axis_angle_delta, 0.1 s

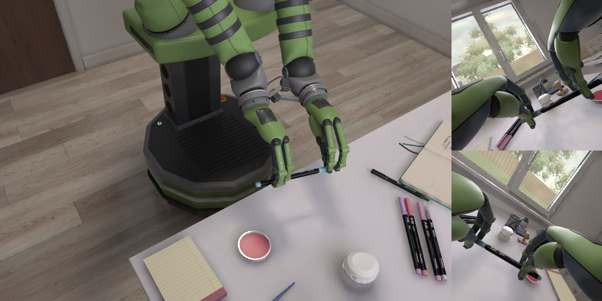R 729 -269 94, 38 -12 -92, 89 -24 40, 8, tips 15 32 147, 23 54 143, 6 54 144. L 763 -147 89, 63 -21 -75, -73 17 -66, 7, tips 16 -33 146, 24 -55 143, 6 -56 143. Camera 1124 -649 713, -59 38 -71, 54 84 0

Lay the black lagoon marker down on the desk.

right position: 0.0 -0.3 0.0; rotation: -0.47 0.52 -0.71 0.2; gripper: 0.0; thumb: 0.1 2.1 -0.2; index: -0.3 -1.3 -0.5; middle: -0.1 -0.8 -0.4
left position: 0.6 2.0 0.0; rotation: 0.17 -0.11 0.98 0.2; gripper: 0.0; thumb: 0.2 -2.2 -0.3; index: -0.3 1.4 -0.6; middle: 0.0 0.9 -0.4
